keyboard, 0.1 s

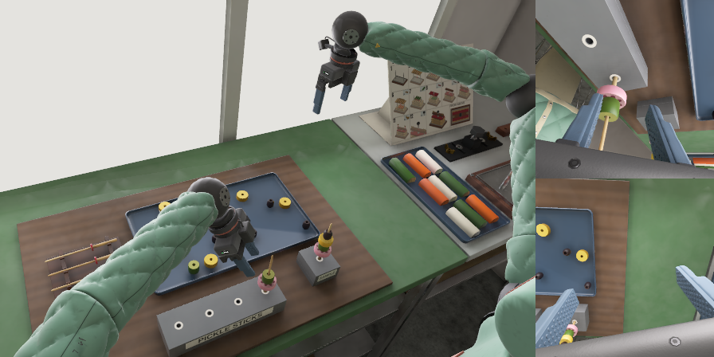R 252 611 999, 0 100 0, 73 0 69, 110. L 58 793 576, 50 86 -6, 14 -1 99, 49. Base. Camera 1809, 8 67 73, 99 -12 0

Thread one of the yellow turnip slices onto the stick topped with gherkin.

R> f1 w1 L> d7 f4 w22
